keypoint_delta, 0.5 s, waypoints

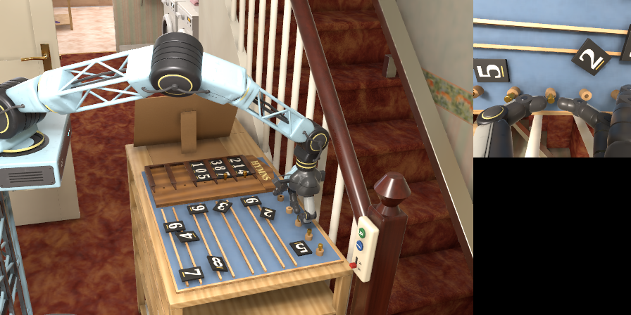R 221 894 1343, -2 100 4, -30 -5 95, 17, tips 0 -21 158, 30 123 159, 0 19 160, -30 125 157. Camera 936, 1 46 89, 100 -3 0

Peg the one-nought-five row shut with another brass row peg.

R500500500496499511504500488t500506500i500503498m500492500r500500500
